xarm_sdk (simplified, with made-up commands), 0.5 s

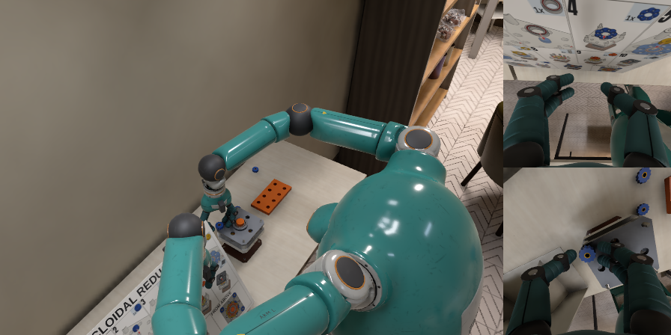R 456 83 126, 0 0 -100, -41 -91 0, 30, tips 0 -24 146, 12 23 147, -12 23 147. L 314 322 218, -1 -1 -100, -1 -100 1, 39, tips 0 29 145, 12 -27 147, -12 -27 147. Base. Camera -83 642 1082, 43 -59 -69, -82 -58 -2
right.set_servo_cartesian([456.5, 83.5, 125.6, 179.8, -0.1, -24.4])
right.set_gripper_position(203)
right.move_thumb(0.0, -24.3, 145.7)
right.move_index(11.5, 22.9, 146.6)
right.move_middle(-11.5, 23.0, 146.7)
left.set_servo_cartesian([313.6, 322.2, 218.1, 179.7, 0.4, -0.4])
left.set_gripper_position(263)
left.move_thumb(0.0, 29.0, 145.2)
left.move_index(11.5, -27.3, 146.6)
left.move_middle(-11.5, -27.0, 146.5)
base.move(0.0, 0.0, 0.0)

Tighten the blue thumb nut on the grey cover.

right.set_servo_cartesian([456.6, 83.6, 125.7, 180.2, 0.1, -26.2])
right.set_gripper_position(102)
right.move_thumb(0.0, -17.2, 145.6)
right.move_index(11.5, 14.7, 146.6)
right.move_middle(-11.5, 14.7, 146.7)
left.move_thumb(0.0, 29.0, 145.1)
left.move_index(11.5, -26.8, 146.6)
left.move_middle(-11.5, -26.4, 146.4)
base.move(-0.1, 0.2, 0.0)
